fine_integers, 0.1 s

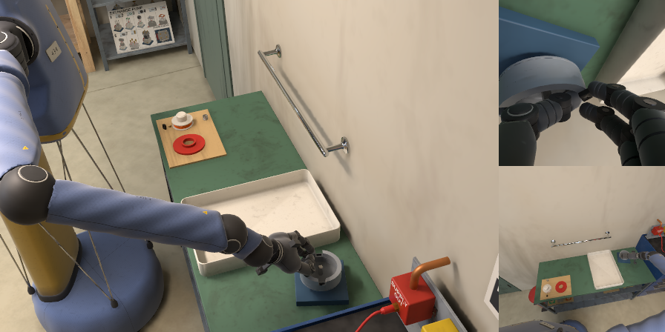R 866 -571 97, 48 53 -70, -42 84 35, 1, tips 0 -12 177, 15 17 179, -15 8 177. Base. Camera 784 -1606 1281, -4 77 -64, 100 -1 -7
86644,-57063,9730,-3963,24093,6352,142,0,-1178,17671,1517,1671,17855,-1517,759,17653,0,0,0

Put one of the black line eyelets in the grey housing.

86636,-57046,9742,-3964,24095,6355,0,0,-666,17479,1517,972,17655,-1517,772,17646,-1,-3,0
